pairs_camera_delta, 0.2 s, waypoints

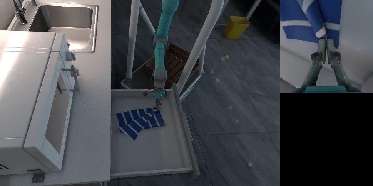R 122 97 1174, 0 87 49, -27 -47 84, 2. Camera 1629, 11 -59 -80

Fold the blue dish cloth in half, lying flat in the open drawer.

position x=+0 y=+0 z=+0 rotation rx=+0.3 ry=+0.1 rz=-0.1 grip=+13
